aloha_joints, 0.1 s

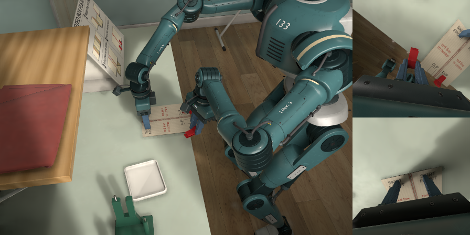R joints 92 -4 -123 51 -63 68 -132, 545 5 16, -5 0 -100, 0 -100 0, 60. L joints 74 39 -89 123 -116 90 -69, 382 115 52, 18 2 -98, 45 -89 6, 19. Torso joints 359. Base. Camera 505 904 869, -5 -72 -69, -99 12 -4
[1.293, 0.675, -1.547, 2.145, -2.019, 1.564, -1.203, 0.18, 1.614, -0.067, -2.154, 0.888, -1.102, 1.189, -2.302, 0.54, 0.359, 0.000, 0.000, 0.000]

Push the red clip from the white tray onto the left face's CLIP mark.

[1.297, 0.546, -1.585, 2.171, -2.021, 1.584, -1.287, 0.00, 1.603, -0.070, -2.157, 0.878, -1.101, 1.192, -2.309, 0.54, 0.358, 0.000, 0.000, 0.000]
